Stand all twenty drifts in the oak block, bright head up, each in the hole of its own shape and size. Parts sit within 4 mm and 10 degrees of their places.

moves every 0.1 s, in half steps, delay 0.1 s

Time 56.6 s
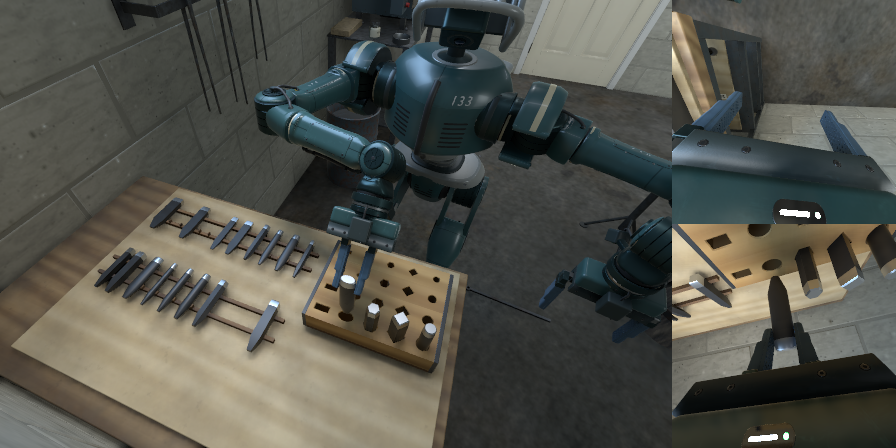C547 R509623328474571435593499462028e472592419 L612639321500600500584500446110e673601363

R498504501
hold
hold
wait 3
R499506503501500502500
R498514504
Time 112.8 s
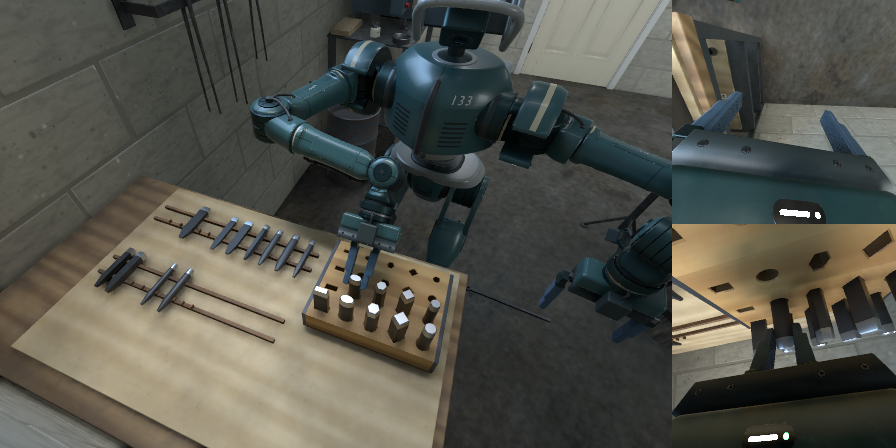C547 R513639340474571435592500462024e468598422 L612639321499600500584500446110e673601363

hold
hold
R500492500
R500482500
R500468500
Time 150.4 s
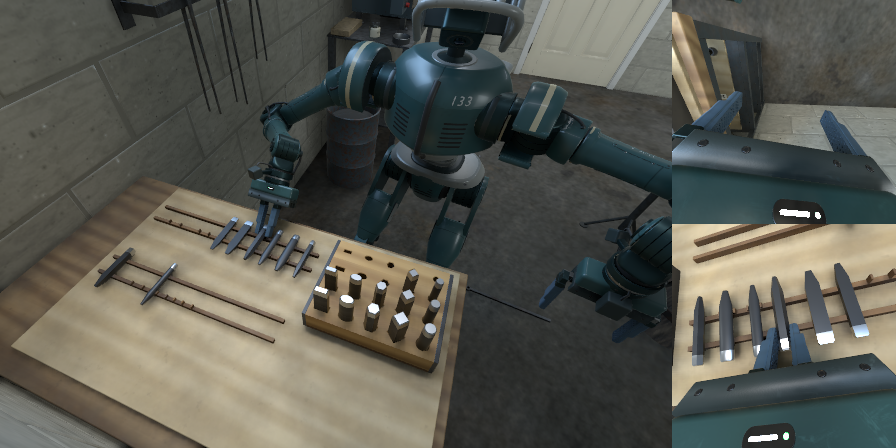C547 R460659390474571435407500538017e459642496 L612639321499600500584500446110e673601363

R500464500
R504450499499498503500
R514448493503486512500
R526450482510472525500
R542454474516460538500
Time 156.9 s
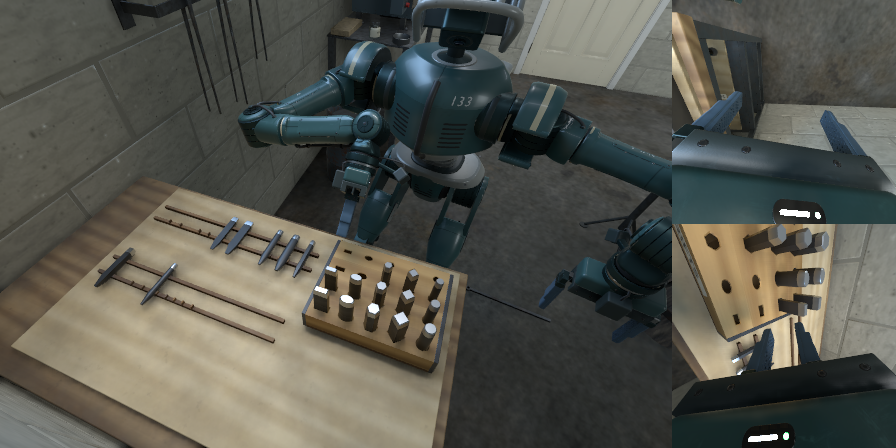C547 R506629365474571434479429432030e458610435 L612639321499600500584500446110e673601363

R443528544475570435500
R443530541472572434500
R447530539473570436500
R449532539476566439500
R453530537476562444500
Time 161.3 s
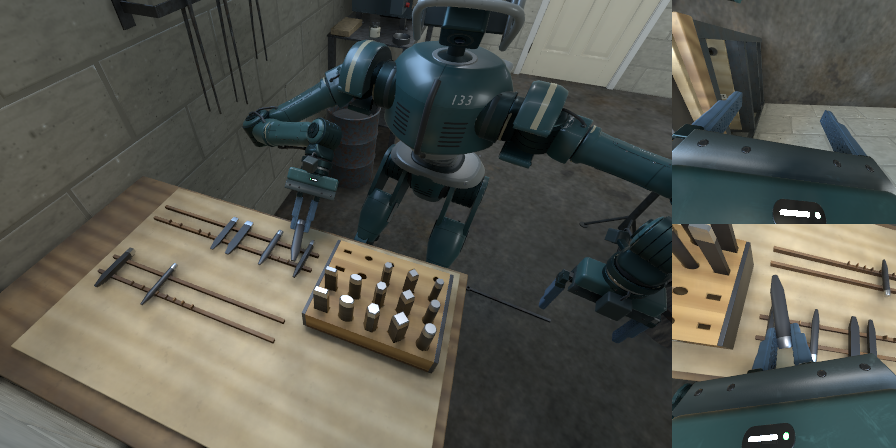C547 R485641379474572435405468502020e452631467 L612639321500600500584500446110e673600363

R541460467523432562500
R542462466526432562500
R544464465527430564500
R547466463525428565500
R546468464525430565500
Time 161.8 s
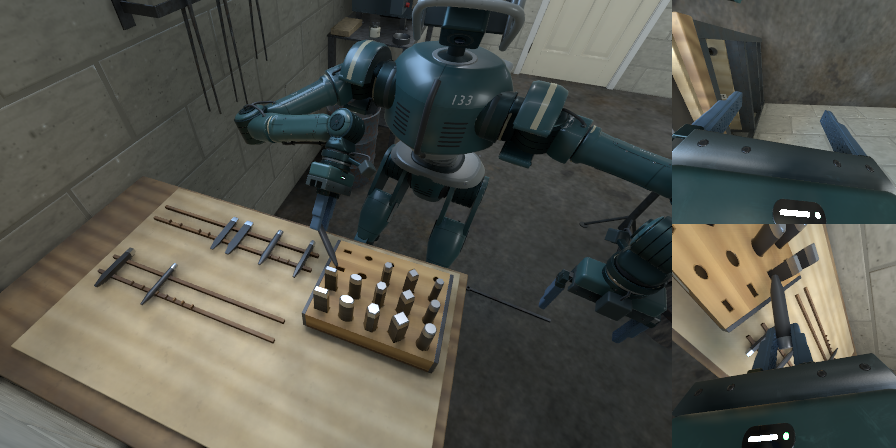C547 R497631369474571435459431440020e452617449 L612639321500600500584500446110e673600363

R545470462527430564500
R545474462527430564500
R544476465526430562500
R542478466526430562500
R539482469524434561500
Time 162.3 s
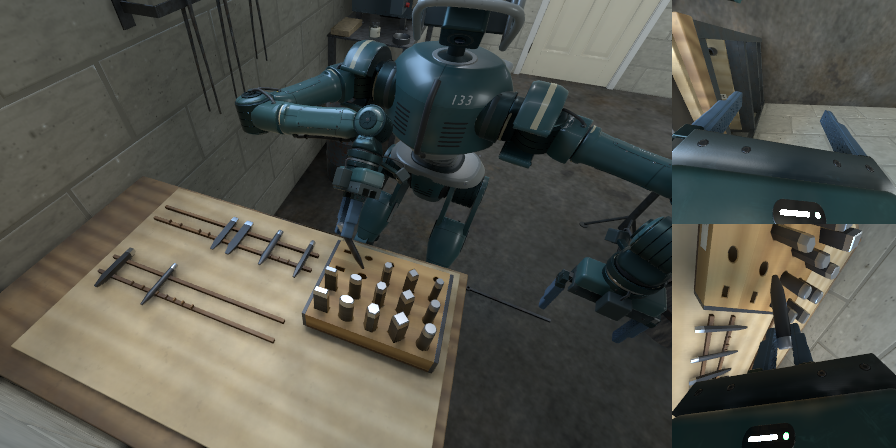C547 R509624359474572435546450427020e458600434 L612639321500600499584500446110e673600363

R534488472521440556500
R531492474519446550500
R525498480515456540500
R519504485513466530500
R509512492507480517500
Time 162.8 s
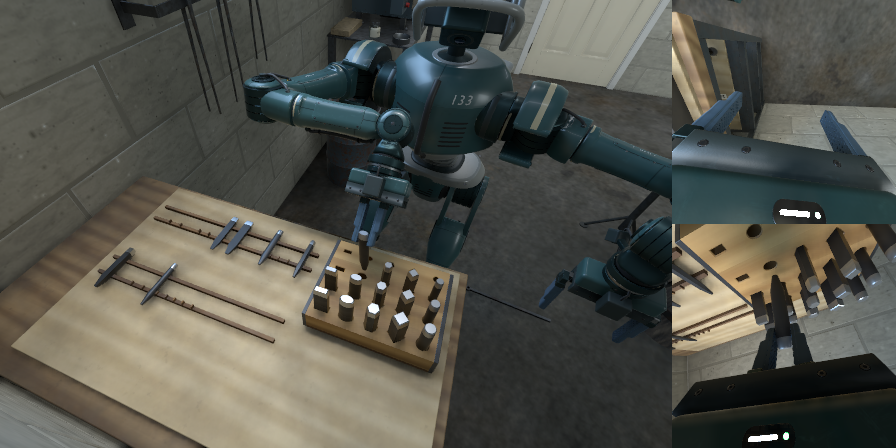C547 R517622352473571435590494457020e466588426 L612639321500600500584500446110e673600363

R503516498
R501512502
R501504502500500500500
hold
R500498500
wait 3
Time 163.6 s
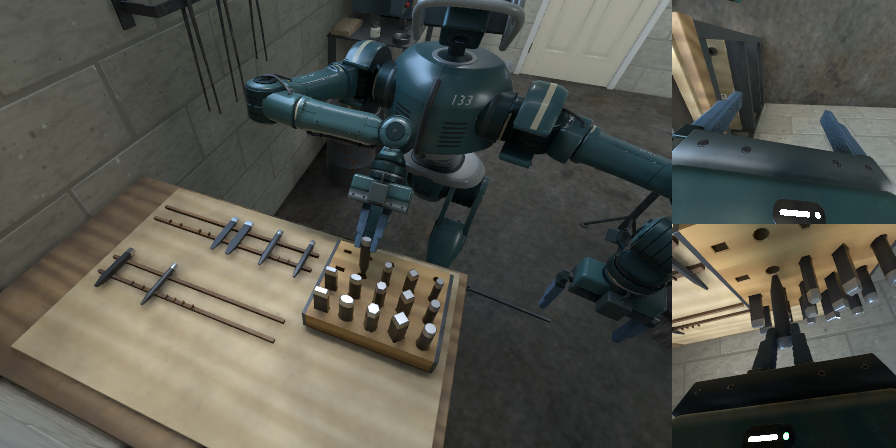C547 R518625352474571435593500463020e467588425 L612639321499600500584500446110e673600363

R500508500501500502500
R497516499
R497526499501500502500
R499530498
R500534500
R500534500
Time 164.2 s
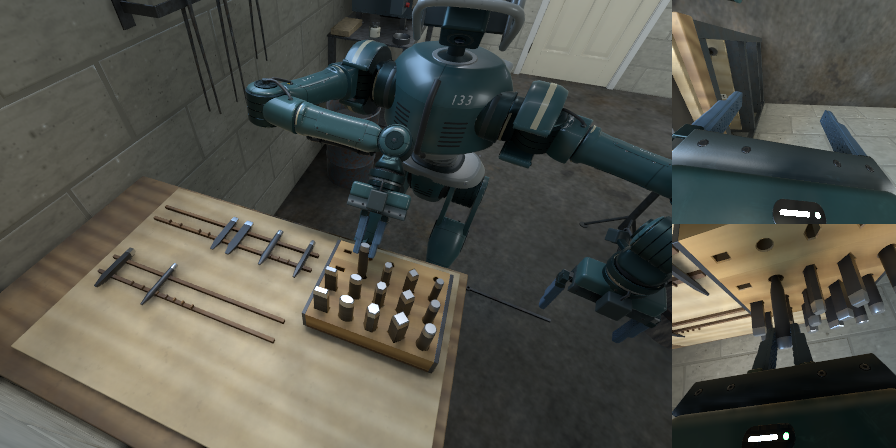C547 R518630352473571435593501463020e467590424 L612639321500600500584500446110e673600363

R501532502
R501526502
R500518500
R500510500
R500504500
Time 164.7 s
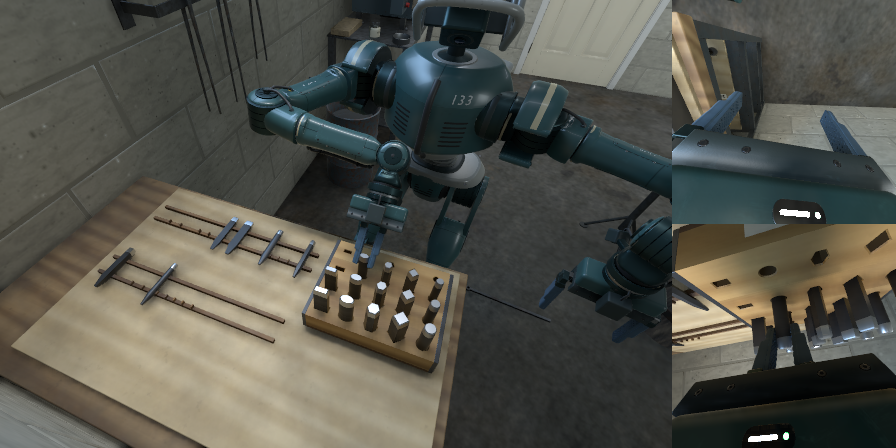C547 R518638352473571435593501463020e467594424 L612639321499600500584500446110e673600363

hold
hold
R500500500500500500510
hold
hold
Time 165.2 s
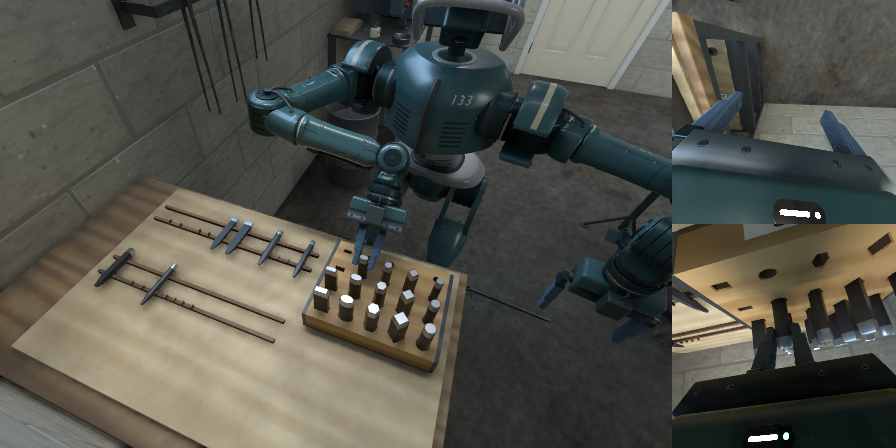C547 R518638351473571435593501463026e467594424 L612639321499600500584500446110e673600363

hold
R500498500
R500488500
R500476500
R500460500
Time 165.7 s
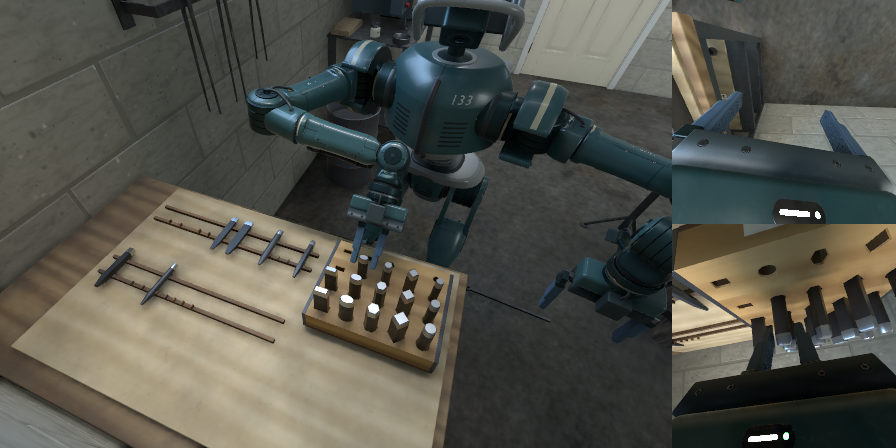C547 R518637352473571435593501463030e467594424 L612639321499600500584500446110e673600363

R497448502501502497500
R487452509495514486500
R474466518490528475500
R460478527485540464500
R450488534481550455500
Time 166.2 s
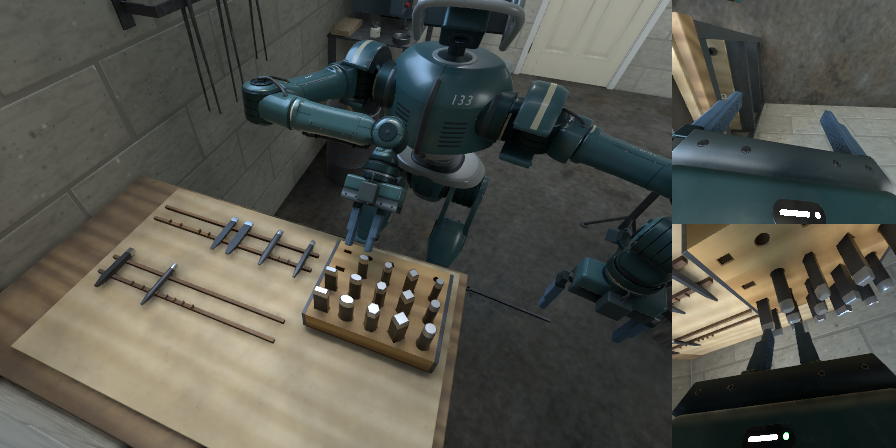C547 R514625354473572436586487450030e464590427 L612639321499600500584500446110e673600363

R440498540478558447500
R435504544475562442500
R431510547473568439500
R426514551474570438500
R421520551474570438500
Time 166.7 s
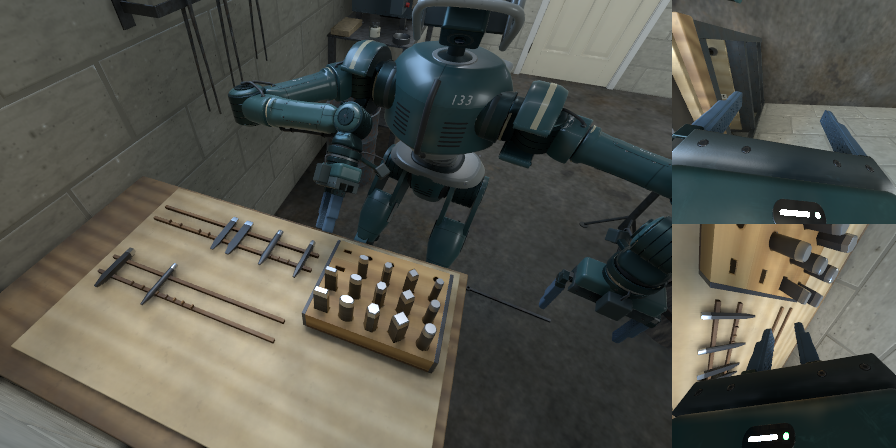C547 R496626366474572435525440424030e452600444 L612639321499600500584500446110e673600363

R418524553473572436500
R419526555472572434500
R421526554473570436500
R421530551473570436500
R423532550473570436500
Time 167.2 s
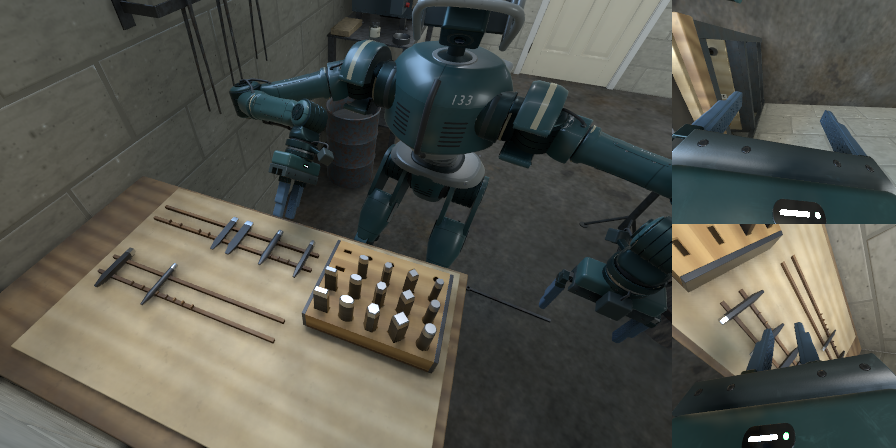C547 R474633381474572435439436453030e445612472 L612639321499600500584500446110e673600363

R427532549473570436500
R431530547476566439500
R437530543477560445500
R445530537479554451500
R456530528482546459500
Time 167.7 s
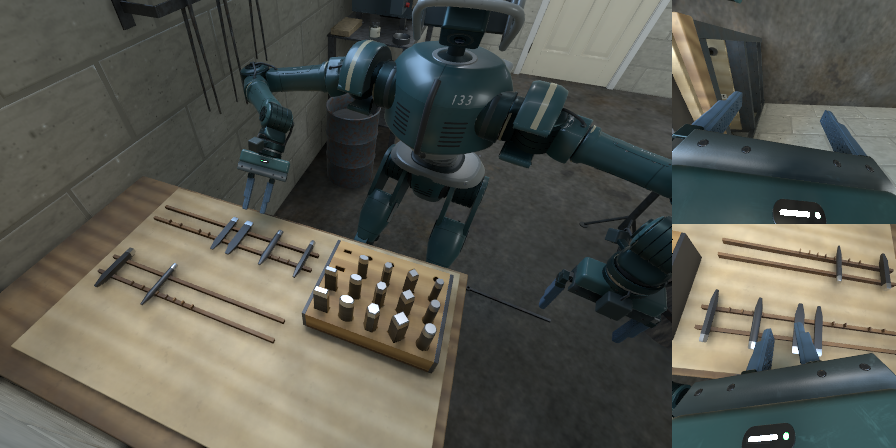C547 R455641393475571435403480516030e448611499 L612639321499600500584500446110e673600363

R467528520487534470500
R483526511493518483500
R493522504
R500512500
hold
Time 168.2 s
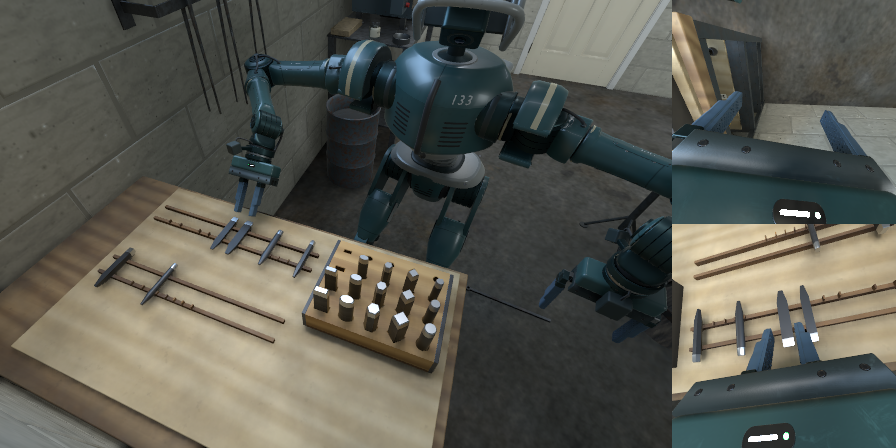C547 R449648397475571434407501537030e450609507 L612639321499600500584500446110e673600363

hold
hold
R500500500
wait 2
R497510495500502500500
R496522491
R497532492
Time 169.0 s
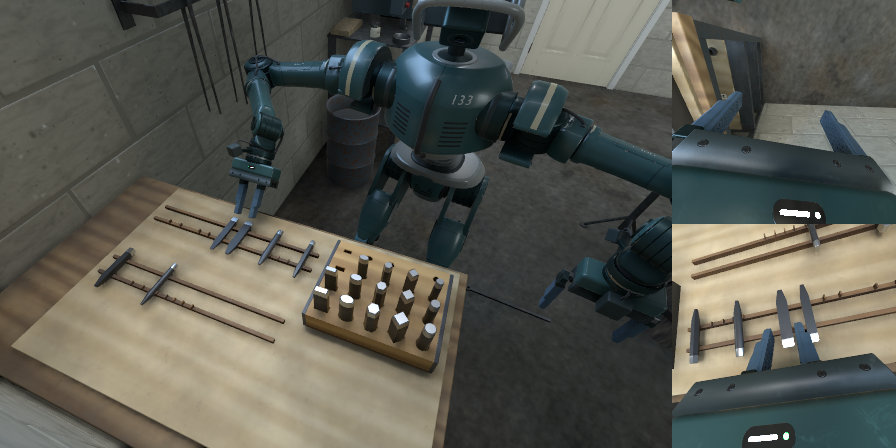C547 R449650396474571434407501537030e450609507 L612639321499600500584500446110e673600363

R497534495
R499534498
R500532500
R500522500
R500512500
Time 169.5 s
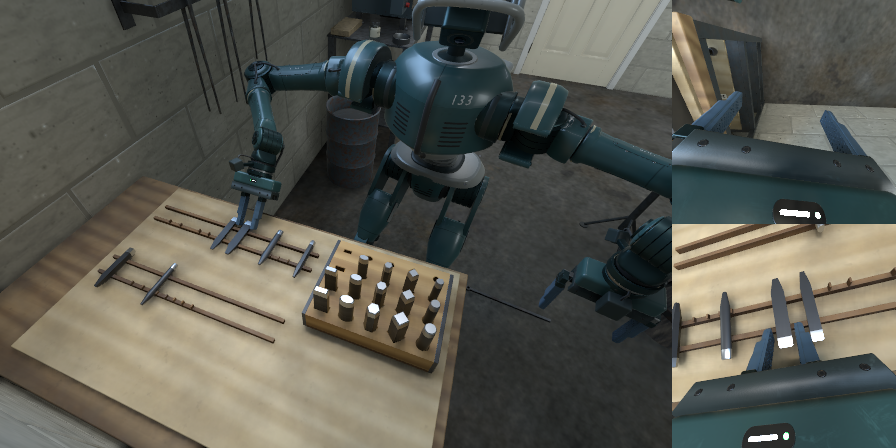C547 R449658395474571434407501537030e450613505 L612639321499600500584500446110e673600363

R500506500
hold
hold
hold
R500498500500500500470
hold
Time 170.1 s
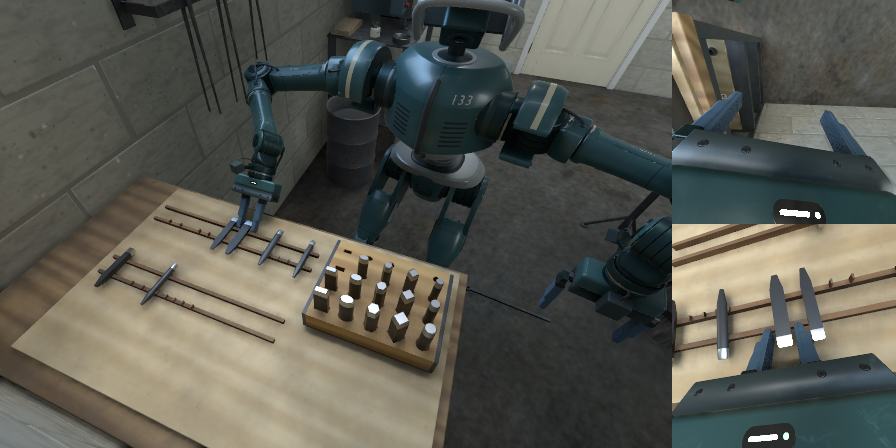C547 R449660395474571434407501537029e450613505 L612639321499600500584500446110e673600363

R500500500
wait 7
R500502500
hold
hold
R500494500
R500482500
R501464497
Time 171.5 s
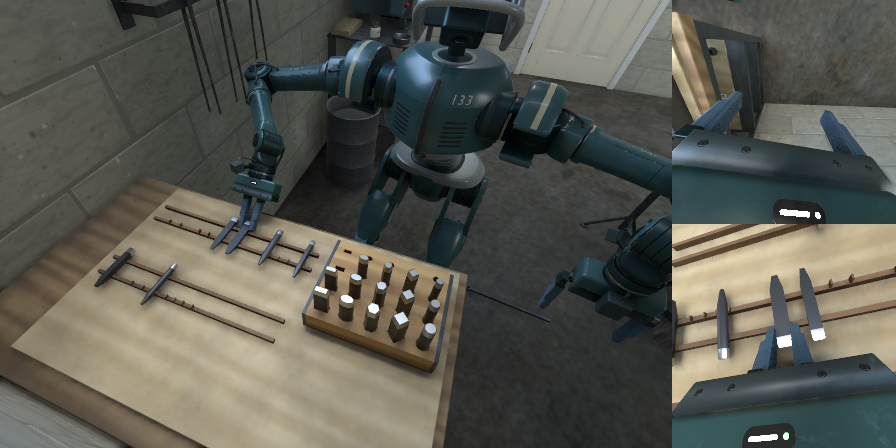C547 R449659395474571435407501537019e450613505 L612639321499600500584500446110e673600363

R503452498499498503500
R512448492505486514500
R522448485510474525500
R535452476515460536500
R543456471519450545500
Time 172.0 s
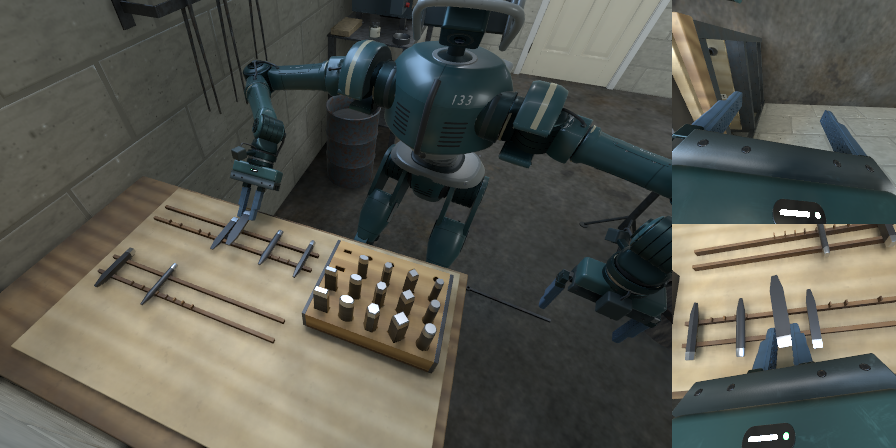C547 R451647394474571435404490528019e449612503 L612639321500600500584500446110e673600363

R550458466522444553500e486506437
R556458462522438557500
R558460458524432561500
R565464456527430564500
R566464455527430564500
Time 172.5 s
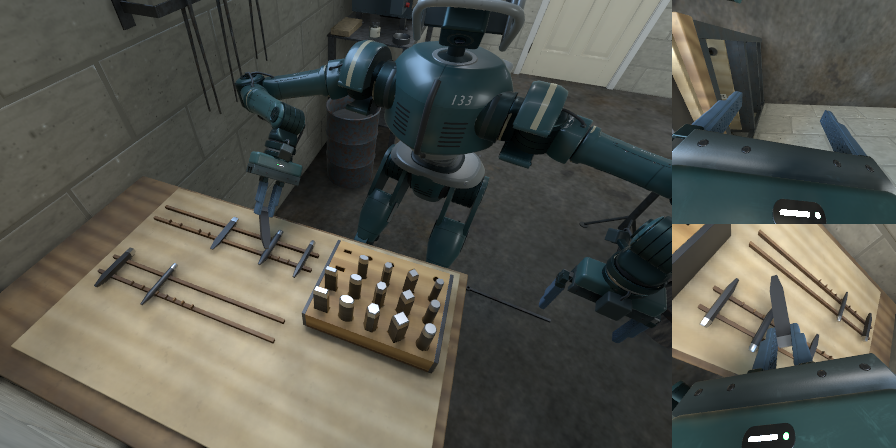C547 R465636384474571435423444469019e445614485 L612639321500600500584500446110e673600363

R568466454527428564500
R569468453527428564500
R569470453525430565500e511458410
R566472455525430565500
R563476457527430564500
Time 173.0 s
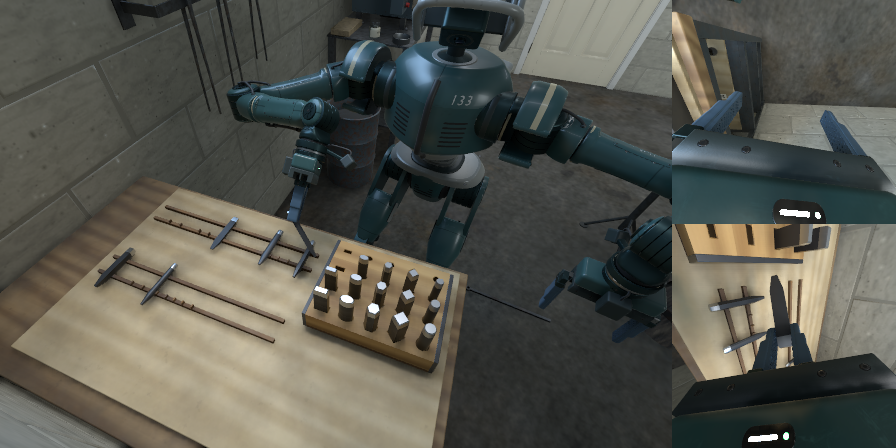C547 R484627372474571435503433426019e447607459 L612639321500600499584500446110e673600363

R561480458526430562500
R558482461523434559500
R551486465523440555500
R546492469521446549500
R536498475515456540500
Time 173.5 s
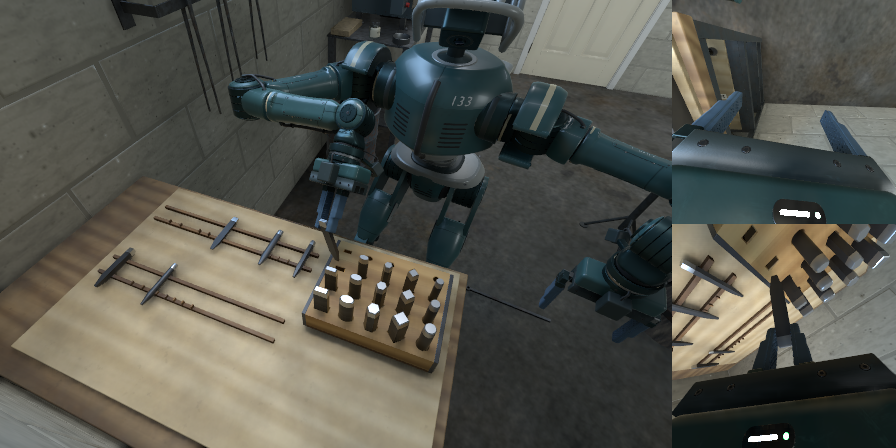C547 R500622361474571435577475441019e454594440 L612639321500600499584500446110e673601363

R528504481511466531500
R515512490507482517500
R504516499
R501512502500498500500
hold
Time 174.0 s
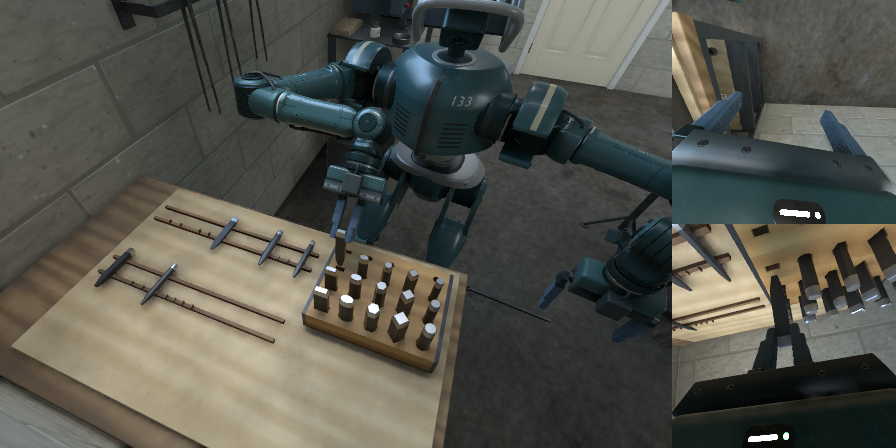C547 R507624357473571435592500462019e459591434 L612639321500600500584500446110e673601363

hold
hold
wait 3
R498508501
R498516501
R500526500
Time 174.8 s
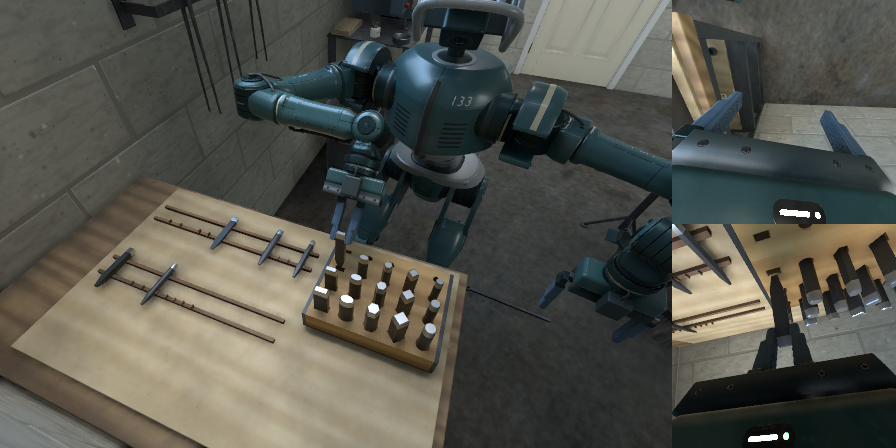C547 R506626357474571435593500462019e458591434 L612639321499600500584500446110e673601363

R500530500
R500534500
R498534501
R500530500
R500526500
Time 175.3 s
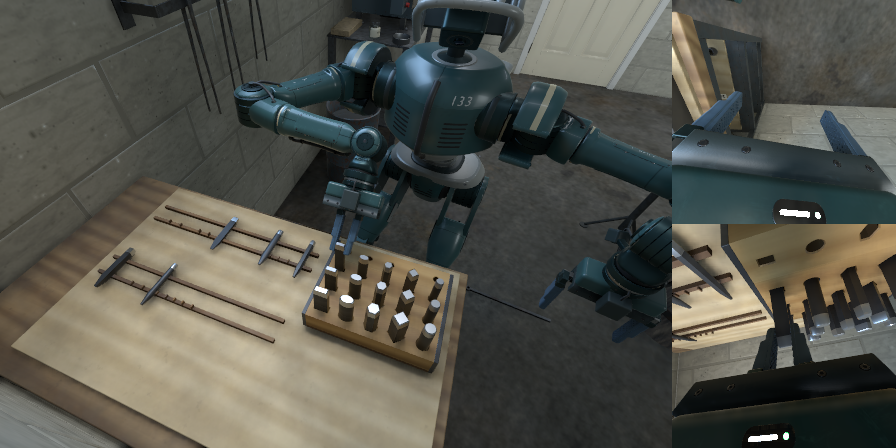C547 R506634357474571435593499462019e458596434 L612639321500600500584500446110e673601363

R500518500
R500510500
R500504500
R500502500
hold
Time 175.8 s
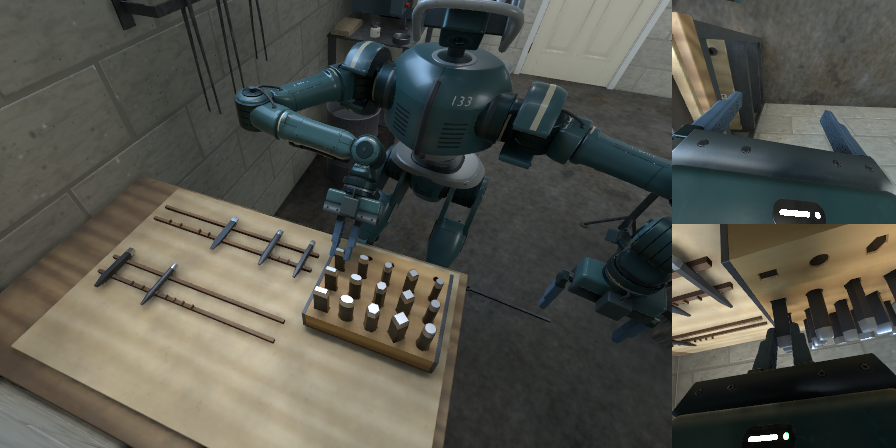C547 R506638357474571435593499462019e458598434 L612639321499600500584500446110e673601363

hold
R500500500501500502510
R500500500501500502505
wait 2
R500494500
R500482500
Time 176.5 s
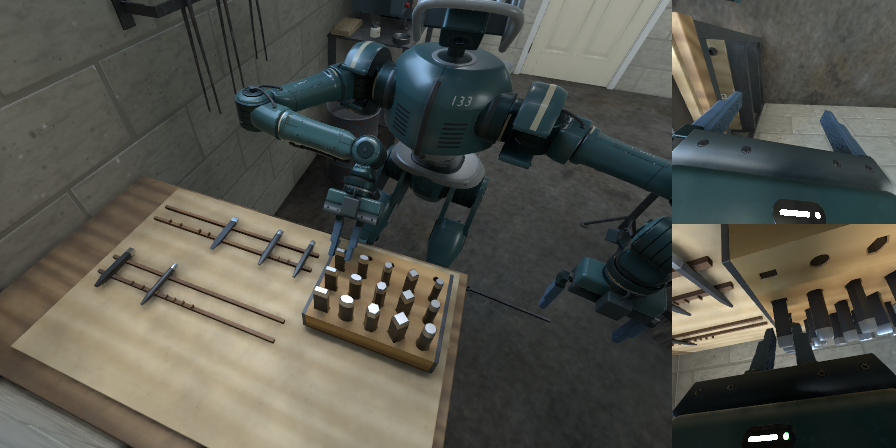C547 R506638357473571435593500462024e458598434 L612639321500600500584500446110e673601363

R500468500
R500452500
R491450501497508492500
R473458504492520481500
R452472504488534467500
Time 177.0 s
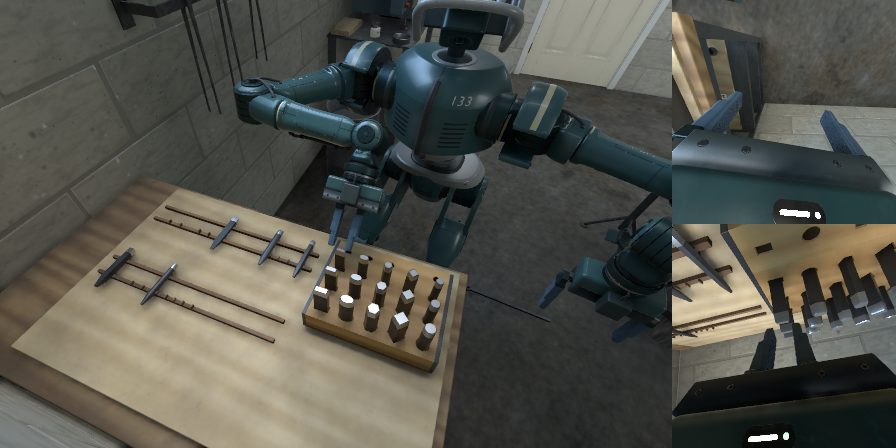C547 R506628357473571435592498460024e458593435 L612639321499600500584500446110e673601363

R437484504484544458500
R424494506479554451500
R412500506476562444500
R405506506474564440500
R398514506474568438500
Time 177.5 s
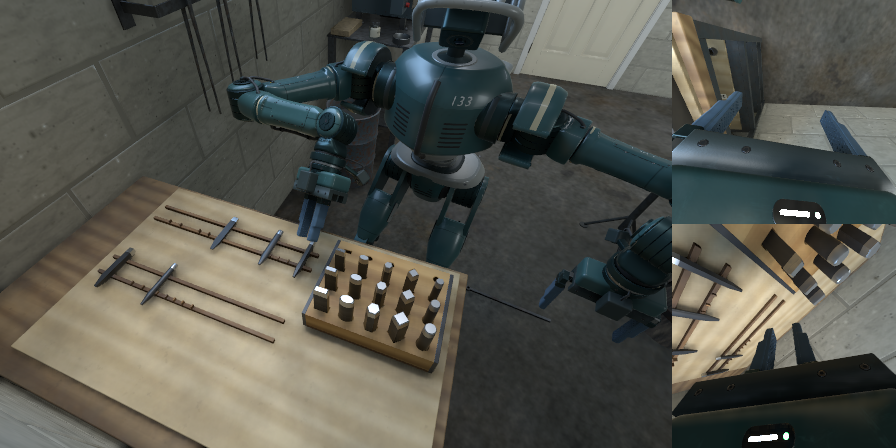C547 R488624358474572435556457430024e451600447 L612639321499600500584500446110e673601363

R395518509474570438500
R390522509473572436500
R387524509473572436500
R385526508472570434500
R390528509473570436500
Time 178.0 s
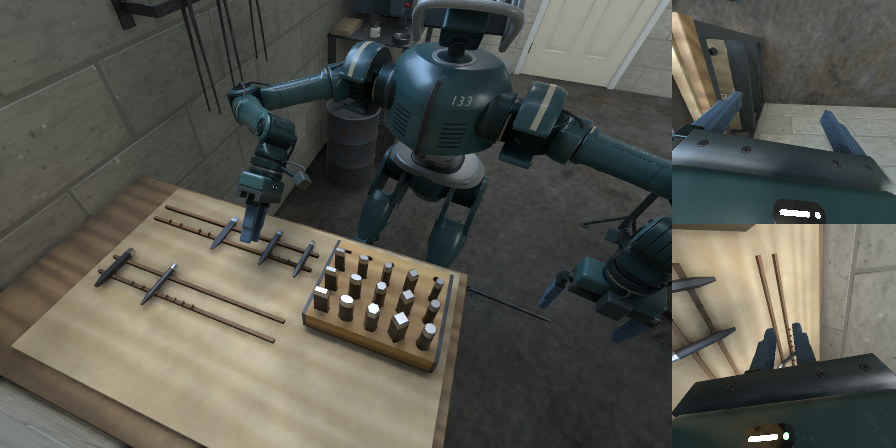C547 R458629360474572435470431435024e446610463 L612639321499600500584500446110e673601363

R392530508473570436500
R396532508473570439500
R404532508474568440500
R412532506476562444500
R421530505480556449500
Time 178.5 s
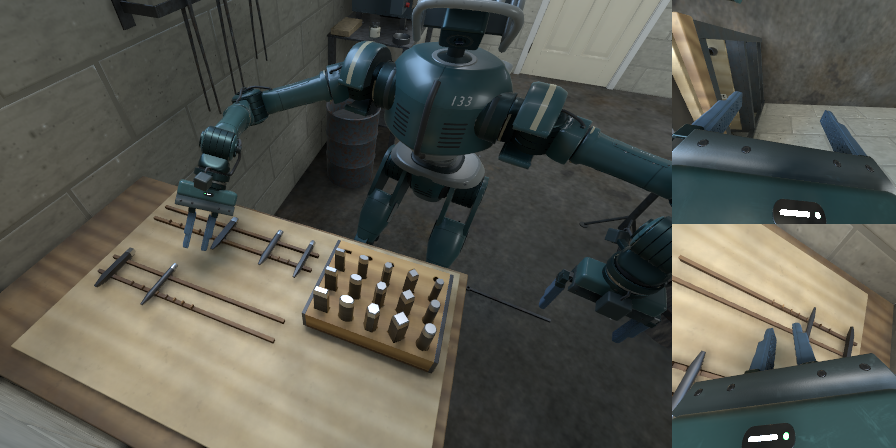C547 R429638362475571435408461493024e446617471 L612639321499600500584500446110e673601363

R434530506482550456500
R446528505485542464500
R465528502489526476500
R486524500493512490500
R498518501
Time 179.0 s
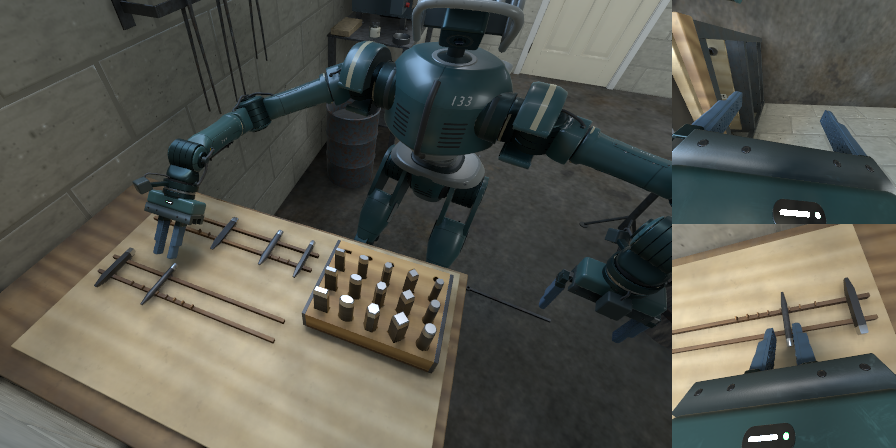C547 R412646363475571434407500536024e448622470 L612639321499600500584500446110e673601363

R500506500501500502500
hold
hold
hold
hold
R498510494
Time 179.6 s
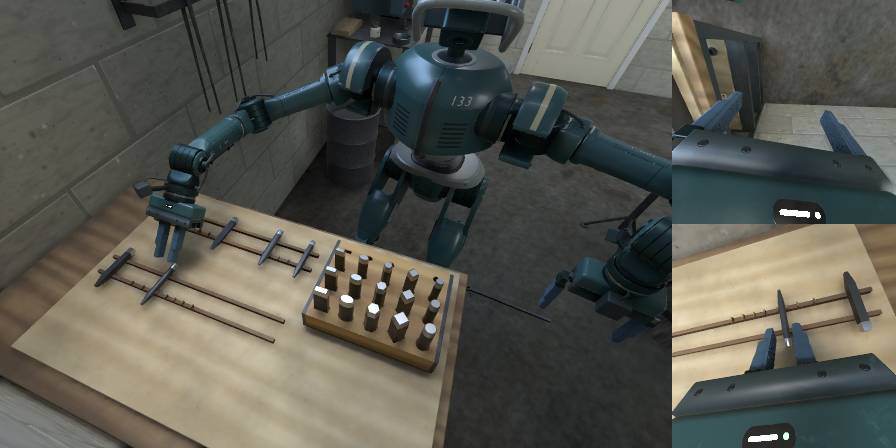C547 R412648363474571435407501538024e448622470 L612639321499600500584500446110e673601363

R497520488500498500500
R498530489
R498534494
R499536498
R500532500
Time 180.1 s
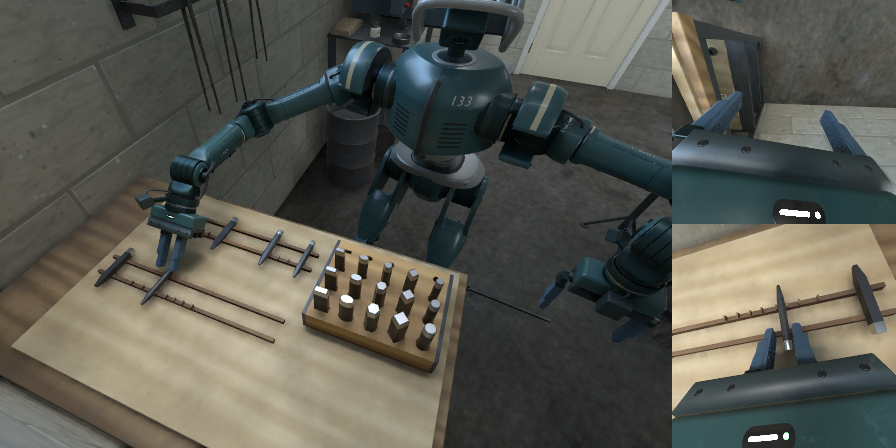C547 R411655361475571434407501537024e449625468 L612639321499600500584500446110e673601363

R500522500
R500512500
R500506500
hold
hold
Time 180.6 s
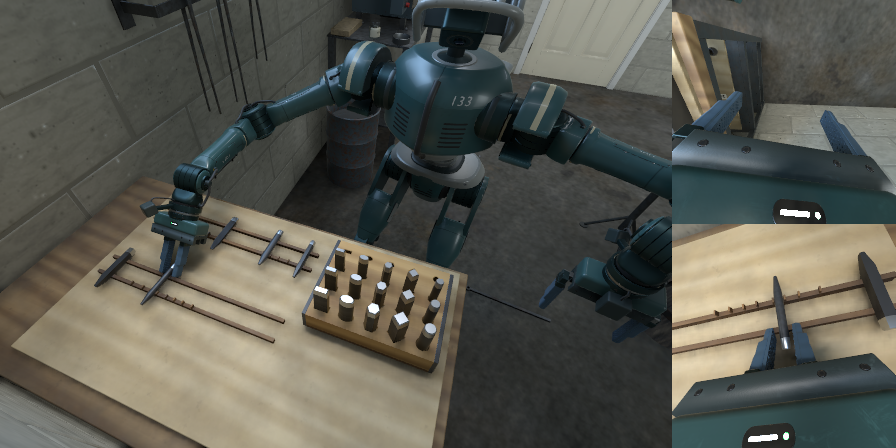C547 R411659361475571434407501537024e449626468 L612639321499600500584500446110e673601363

hold
R500500500500500500476
hold
hold
hold
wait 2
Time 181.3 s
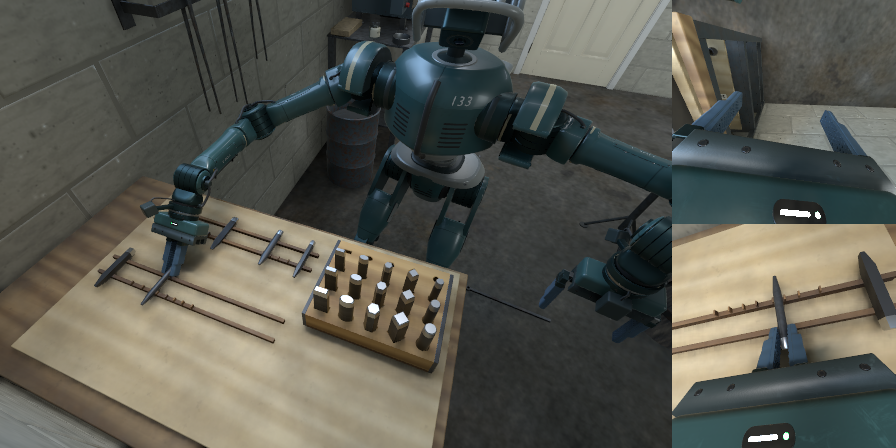C547 R411660361475571434407501537012e449627468 L612639321499600500584500446110e673601363

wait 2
R500490500
R501480502
R500464500
R504452499499498503500
R524442500502490511500
R548440503505480521500
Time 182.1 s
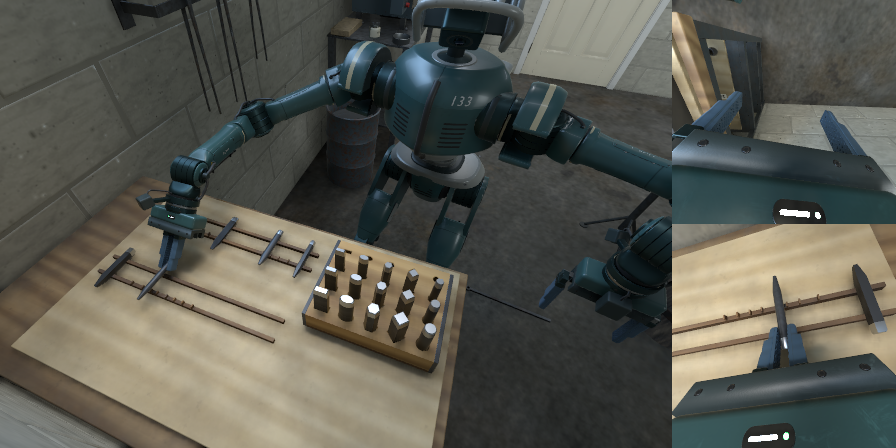C547 R412653361475571434407500536012e449624468 L612639321500600500584500446110e673601363

R573438504506470530500
R590438504508462536500
R603440505509454542500
R614440505509448549500
R620444503512446553500
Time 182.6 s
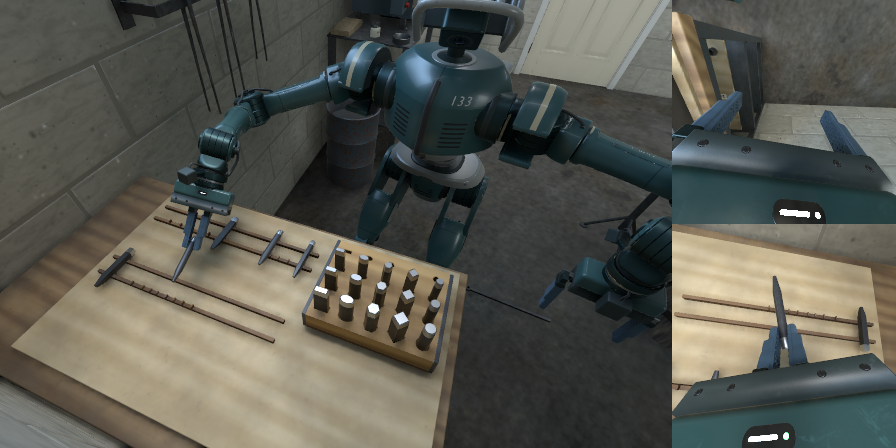C547 R433636362474567430405470506012e446619473 L612639321500600500584500446110e673601363

R626444501512442557500e496470483
R631450500514438560500e496468473
R632454502513436561500
R634458501513436561500
R636460497514436563500
